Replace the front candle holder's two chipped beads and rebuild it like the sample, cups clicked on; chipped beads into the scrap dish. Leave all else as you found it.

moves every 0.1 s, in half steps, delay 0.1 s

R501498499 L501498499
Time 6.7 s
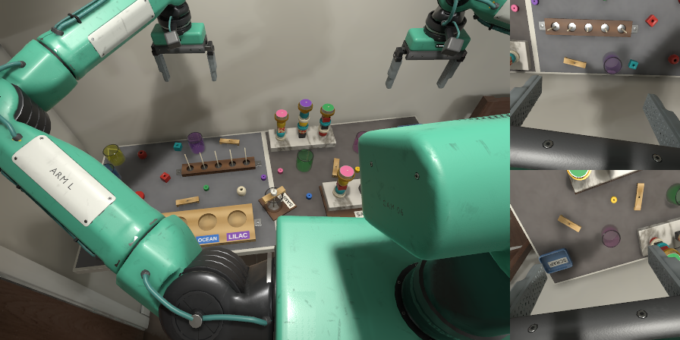C554 R587613395500600500400500504110e663572341 L451610404500600500400500505110e400568328

B501495496
B505482488
L508496497 B509468479
R517504499 B511458472
B511457471
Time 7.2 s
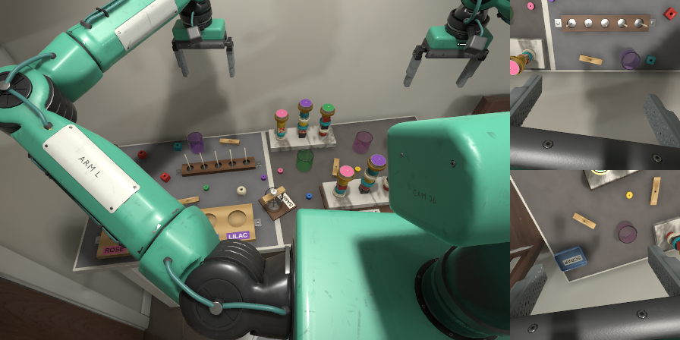C554 R602613395500600500400500509110e674572338 L467610410501600500400501509110e410568335

B509465476
B505480486
hold
hold
hold
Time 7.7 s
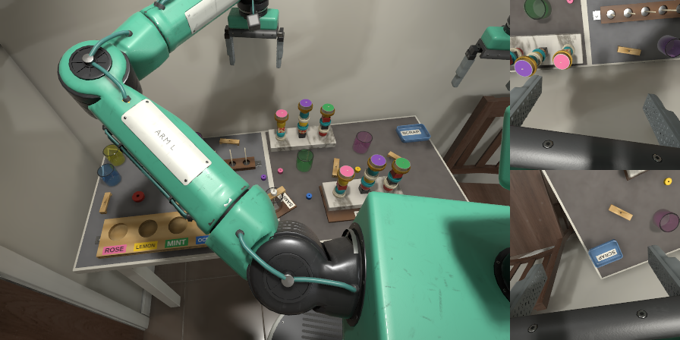C554 R625613393499600500401499514110e694572332 L490609416500600500401500515110e431569346

hold
hold
hold
hold
hold
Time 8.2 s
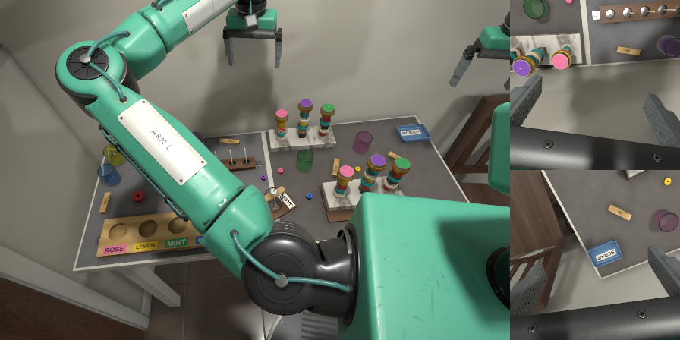C554 R625614393499600500401499515110e694572332 L491610417500600499401500515110e431568346

hold
hold
R489504503499508501460 L506512487496484499460
R468510509494518503460 L512526475490464499460
R440520515492530506466 L514542464486444498460
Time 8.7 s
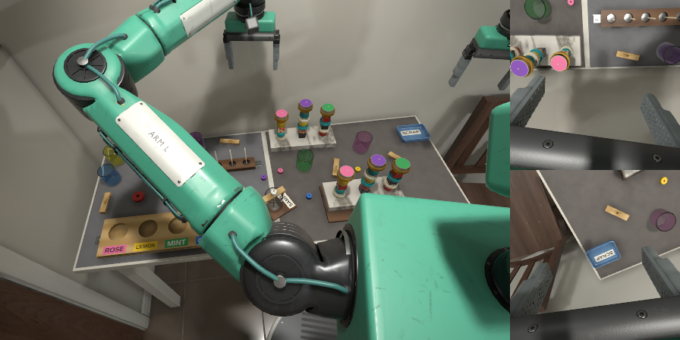C554 R622614394499600499402499519087e693572333 L491612415501600497400501506093e431569346

R419526523490540508500 L515552457481432497481e493512499
R408530527488546508500 L519558455480428495500e491514498
R406530528488548508500 L522552464483430495500e493516499
R406530528489548509500 L519542477486442495500e494516500
R405528527489548509500 L518532489490454493500e497514503
